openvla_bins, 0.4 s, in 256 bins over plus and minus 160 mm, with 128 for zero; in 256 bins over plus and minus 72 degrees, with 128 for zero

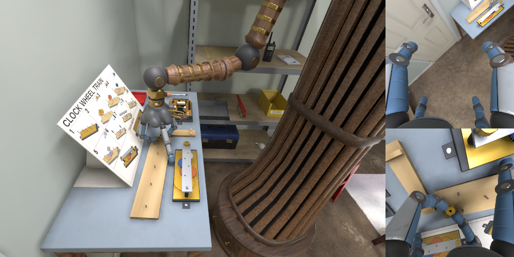R -145 48 837, -6 78 62, -89 24 -40, 18, tips 0 -18 162, 139 0 164, 0 19 162, -135 0 167. L 316 15 0, -56 67 49, -8 -63 77, 195, tips 0 110 179, 110 0 179, 0 -110 179, -110 0 179. Camera 575, 6 -79 -61

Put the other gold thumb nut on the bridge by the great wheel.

133 87 90 127 128 129 5 128 126 129 121 128 132 128 131 131 132 128 131 128 128 128 128 128 128 255 128 128 128 128 128 128 128 128 128 128 128 128
